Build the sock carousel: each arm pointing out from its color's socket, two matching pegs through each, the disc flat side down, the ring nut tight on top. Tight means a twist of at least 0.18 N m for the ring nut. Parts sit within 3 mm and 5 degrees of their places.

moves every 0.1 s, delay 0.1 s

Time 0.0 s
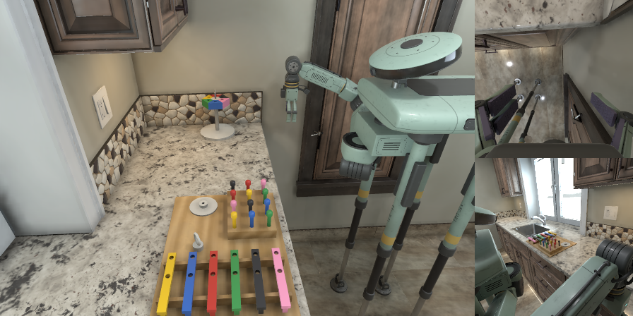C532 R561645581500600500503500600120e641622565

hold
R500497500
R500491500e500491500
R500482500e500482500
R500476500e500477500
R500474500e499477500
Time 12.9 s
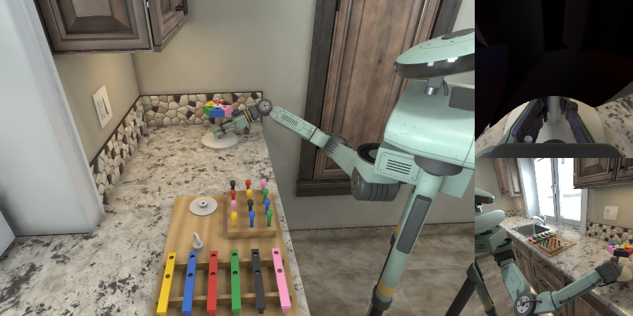C532 R474650551409538484482500598016e604658521

R505496459e517501500
R505495459
R505495459
R506494460
R506494461
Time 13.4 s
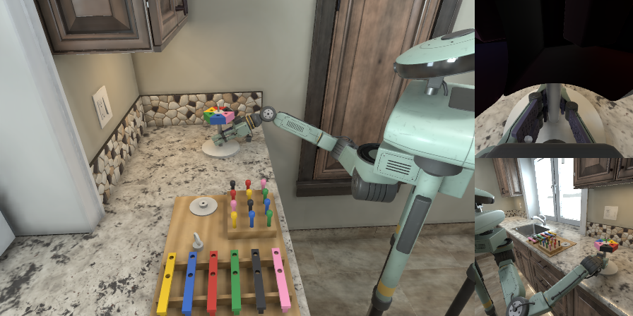C532 R475650533409538484482500598016e612660520

R506494461e513496500
R507494462
R507493461
R507493462
R507493462
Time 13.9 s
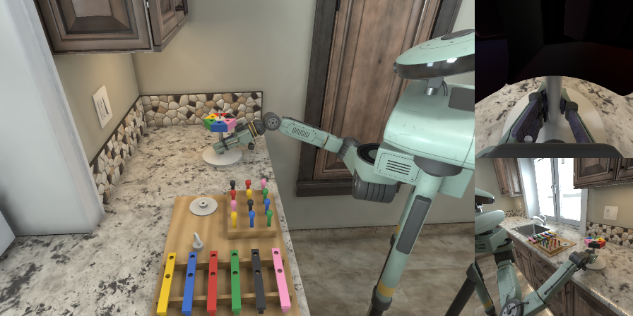C532 R477651515409538484482500598016e618660520

R506493465e506491501
R506493468
R506493471
R505495475
R504496478
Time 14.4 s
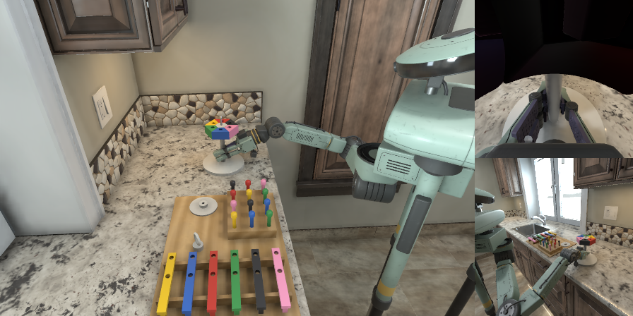C532 R479651502409538484483500598016e620658519

R503498481
R503498485
R502499489
hold
hold
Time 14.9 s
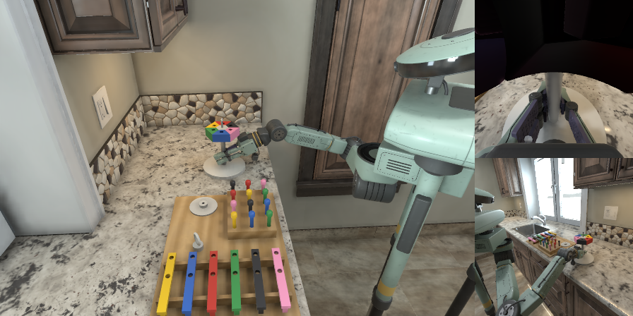C532 R480651498409537483482500598016e620659519

hold
R500499493501500500520
hold
R500499494
hold
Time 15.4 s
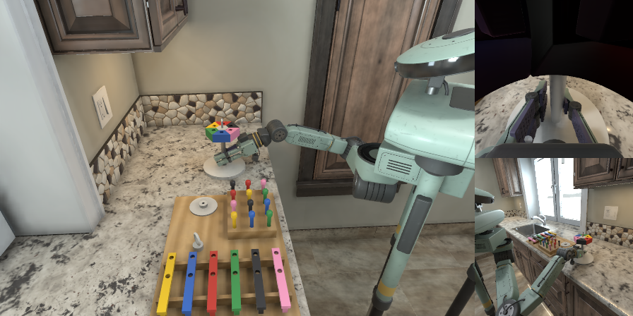C532 R480651496409537483482500598031e620658519

hold
hold
R502499501
R510499502
R519498504
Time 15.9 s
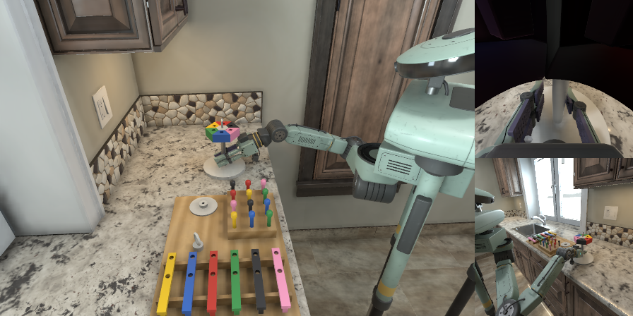C532 R482650496409538484482500598036e622658519

R524497506e525500495
R524496505
R522493498500498498500
R519489488500495496500
R513483473502492493500
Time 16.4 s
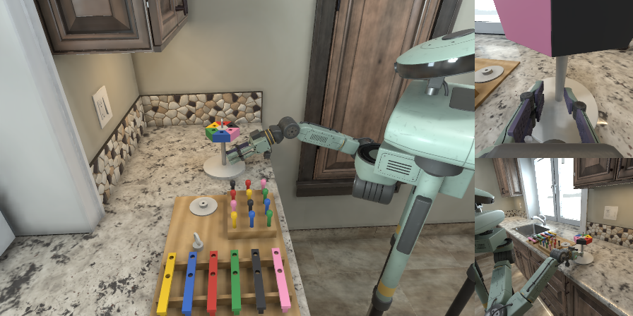C532 R494647496410540481479500598036e632657516

R508478459503489490500e484462511
R503477451504486489500e472454512
R501479450504486488500
R500481450504485488500
R500483452505485489500
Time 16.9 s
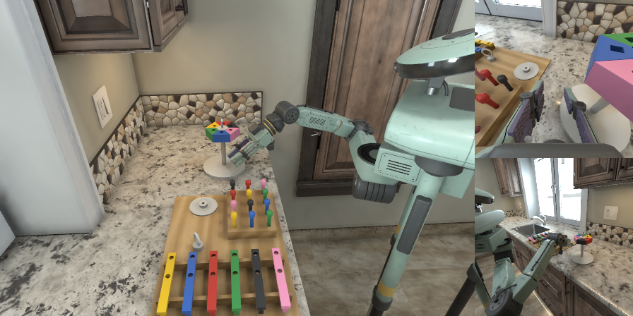C532 R495636471427559465457501590036e617636522

R498485453506485490500e456463500
R497488454506486491500e455463495
R496489453507486491500e452466492
R495490454507485491500e448468487
R494492455508485492500e449469483
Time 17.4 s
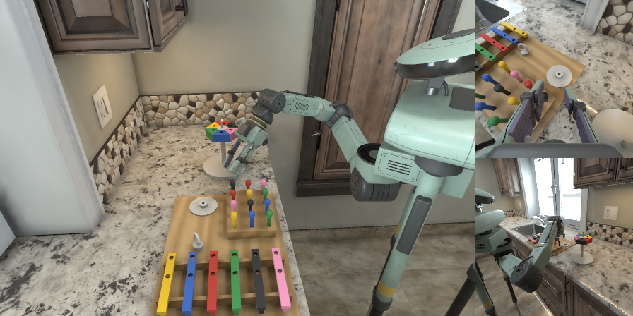C532 R492629445451575456434501575036e592616520

R494495456509486492500e451471479
R494496456509486493500e450472474
R493496457510486494500e447483472
R491498457511486494500e443490467
R490500458511487495500e444496463
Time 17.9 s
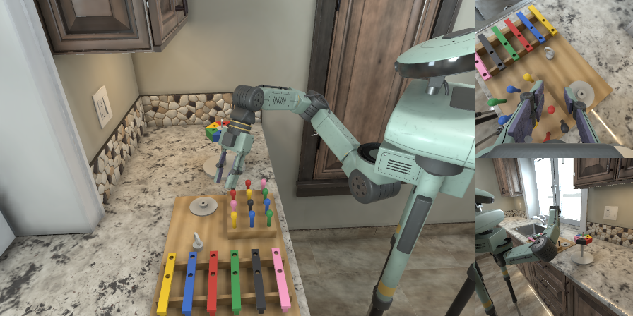C532 R488627422474588461416500555036e562604507

R490501457511486496500e445500458
R490502458511487496500e447503453
R488504457512487496500e454498448
R487506457513487497500e463490444
R487508458513487498500e471487443
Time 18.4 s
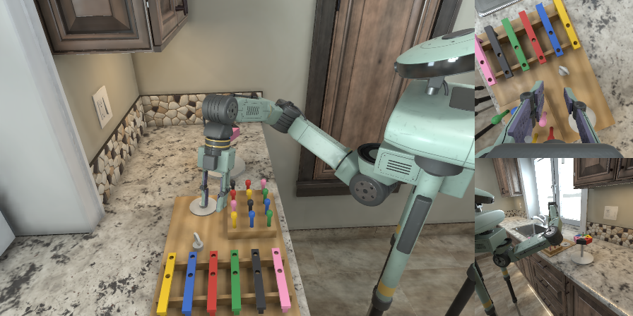C532 R480628399491597477405499532036e535603481

R486509458513487498500e474490440
R484512458513487499500e477493437
R483514459513488499500e482497436
R484517461513488499500e486502436
R484520464513489500500e490506438
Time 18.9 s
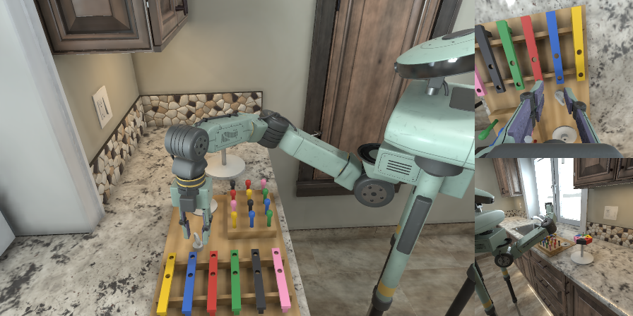C532 R471635377500600501400500508036e521600447

R486521472510491501500e494507451
R490520480508493501500e498504465
R494515491505496501500e499502481
R497509497e499501494
R499506500500500500500
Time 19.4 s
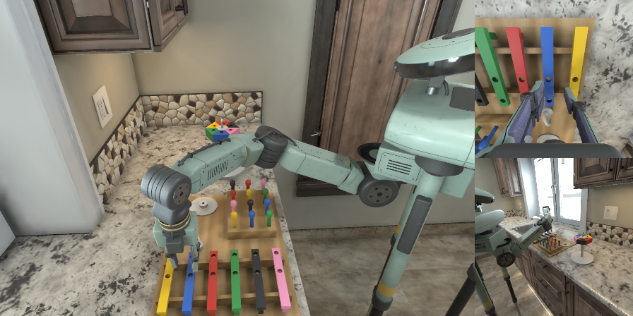C532 R466644368500599514400500497036e519603430

R500503500500500500500
hold
hold
hold
R503501500
R507501499
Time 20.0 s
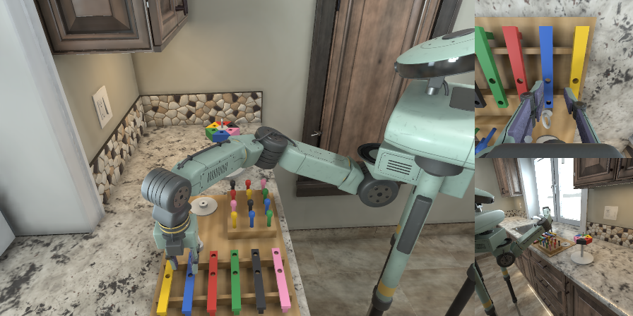C532 R466645368500599514400500497036e519603431

R507501499500499500500
R504500499
R502500500
R502500500
hold
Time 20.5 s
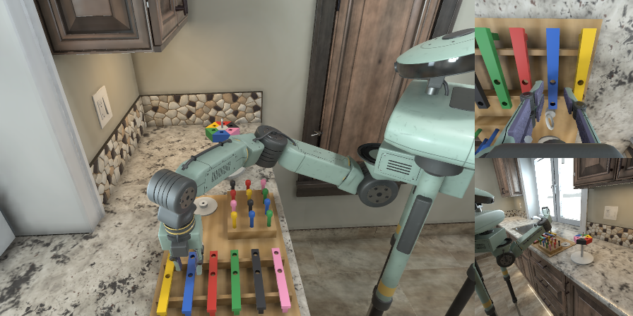C532 R469645367499599514400500496036e519603432

R500500500
hold
hold
R500509500
R500517501
R499518501
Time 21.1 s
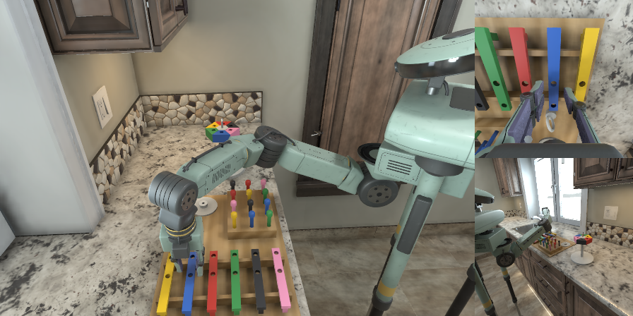C532 R469649367499599514400500496036e518604433

R500512500
hold
R500501500
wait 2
R500500500500500500476
hold
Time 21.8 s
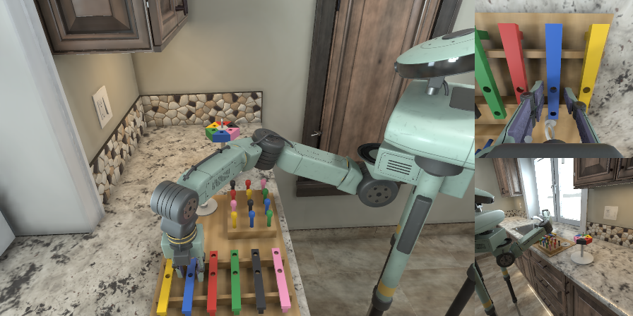C532 R469652368499599514400500496036e518606434

hold
hold
hold
hold
hold
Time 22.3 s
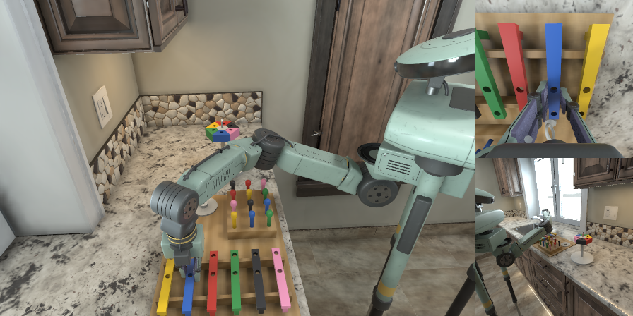C532 R469652368499599514400500496019e518606434

hold
R500495500500500500490
R500486500e504491497
R500479500
R500476500
